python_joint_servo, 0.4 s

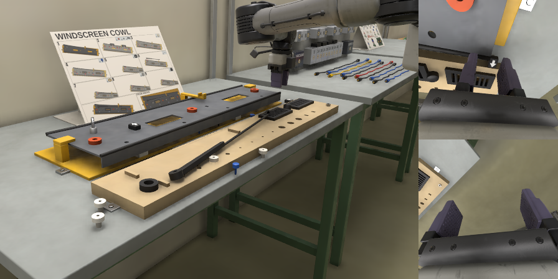R joints 88 40 -63 89 87 -115 48, 566 -256 319, 0 0 -100, 0 -100 0, 94. L joints 77 24 -88 75 79 -84 83, 612 124 60, 0 0 -100, 52 -85 0, 34. Torso joints 372. Base. Camera -566 878 344, 87 -36 -34, -38 -93 2
right.servo_j([1.528, 0.697, -1.102, 1.551, 1.524, -2.011, 0.835])
right.gripper.move(0.094)
left.servo_j([1.344, 0.416, -1.539, 1.306, 1.381, -1.459, 1.446])
left.gripper.move(0.034)
torso.move(0.372)
base.move(0.000, 0.000, 0.000)

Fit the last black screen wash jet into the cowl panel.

left.servo_j([1.331, 0.380, -1.547, 1.342, 1.364, -1.457, 1.533])
